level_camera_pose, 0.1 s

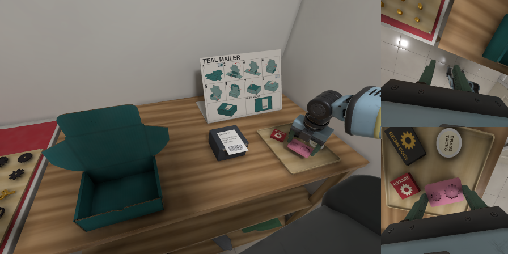R 431 511 460, 12 99 10, 65 -1 -76, 80. L -426 427 82, -6 99 14, 91 0 41, 41. Base. Head -24 42. Camera 1361, 0 67 74, 100 0 0
R608628365512599510565499424080 L393607271494599514591500541041 B500500500 E500500

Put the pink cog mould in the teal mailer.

R602619363512599510567499426078 L393607270 E501500
